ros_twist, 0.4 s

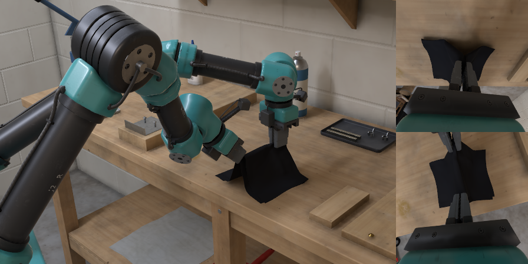R 642 -11 1001, 66 9 -75, 14 -99 0, 2. L 778 9 994, -1 -1 -100, 13 -99 1, 7. Camera 66 -1029 1609, 38 82 -42, 89 -45 -6

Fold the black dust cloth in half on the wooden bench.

right_twist: {linear: {x: 0.009, y: -0.059, z: 0.150}, angular: {x: 0.00, y: 0.00, z: 0.00}}
right_gripper: {position: 0.000}
left_twist: {linear: {x: 0.010, y: -0.058, z: 0.150}, angular: {x: 0.00, y: 0.00, z: 0.00}}
left_gripper: {position: 0.006}
